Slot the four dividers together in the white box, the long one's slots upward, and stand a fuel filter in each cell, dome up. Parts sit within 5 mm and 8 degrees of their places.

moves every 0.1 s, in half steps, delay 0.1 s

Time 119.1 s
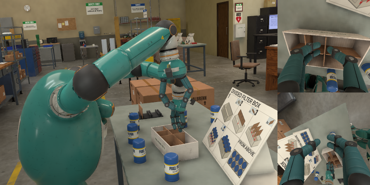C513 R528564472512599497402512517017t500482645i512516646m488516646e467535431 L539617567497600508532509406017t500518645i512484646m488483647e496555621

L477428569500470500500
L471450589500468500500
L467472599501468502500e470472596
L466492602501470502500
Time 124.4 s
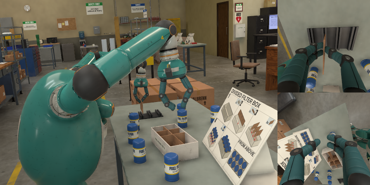C513 R528564472512599497402512517017t500482645i512516646m488516646e467535431 L495617690491600500599509508000t500509645i512494646m488494646e427544695

L533484396503530501500
L534486398501530502500
L533486396500530500500e561494480
L533486396500530500500
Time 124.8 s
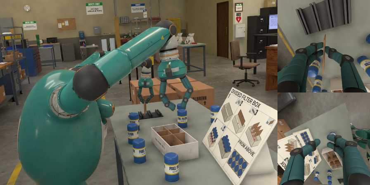C513 R528564472511599496402512517017t500482645i512516646m488516646e467535431 L504613665491600504598509483000t500509645i512494646m488494646e440544691

L533486396500530500500
L532490397500528500500
L533486396499528498500
L533486396500530500500
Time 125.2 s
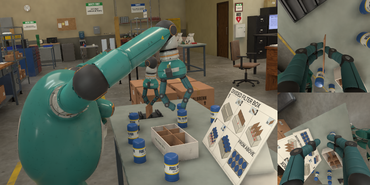C513 R528564472511599496402512517017t500482645i512516646m488516646e467535431 L510610645493600506593509464000t500509645i512494646m488494646e452544686

L533486396502530499500e575494446
L535486395501530497500e573492438
L533486396499530498500e568494436
L532486399499528498500
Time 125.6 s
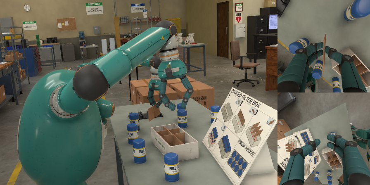C513 R528564472512599496402512517017t500482645i512516646m488516646e467535431 L519607620495600508581509442000t500509645i512494646m488494646e472543671

L532488399500528500500
L533486396499530498500
L533486394499530498500
L533486396501530497500
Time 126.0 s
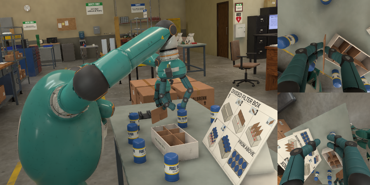C513 R528564472512599496402512517017t500482645i512516646m488516646e467535431 L526604598497600509566509426000t500509645i512494646m488494646e485543653

L534486398501530497500
L533488396499530498500
L533488396499530498500
L534490398501528497500
